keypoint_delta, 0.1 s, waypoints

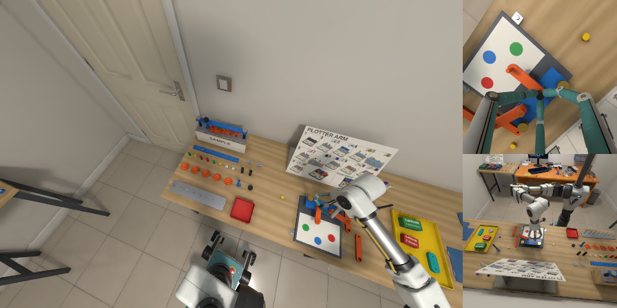R 439 789 155, 0 100 0, 15 0 99, 10, tips 0 -11 198, 10 6 199, -10 6 199. Base. Camera 1680, -1 87 50, 100 1 0

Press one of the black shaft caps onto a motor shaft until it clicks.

R500508500502500510498500490t500511496i483490493m517490493 B500500500
